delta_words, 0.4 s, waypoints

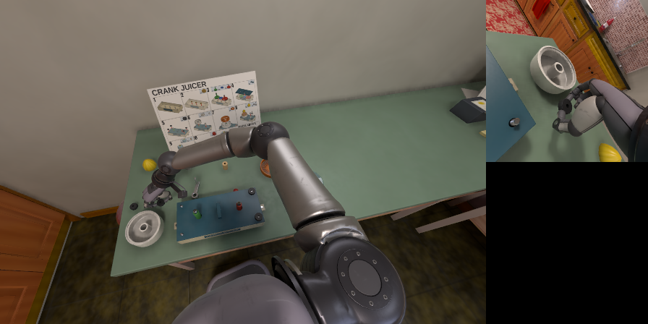R -290 591 235, 0 100 1, -90 1 -44, 12, tips 14 22 91, 14 55 92, 5 38 53, -8 35 48. Base. Head -22 55. Camera 631, 0 82 57, 100 0 0

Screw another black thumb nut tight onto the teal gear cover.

R right 76 up 39 near 16 tipnear 1 ccw 31 close 12t500507497i501491496m500500500r500501499 B500500500 E500500
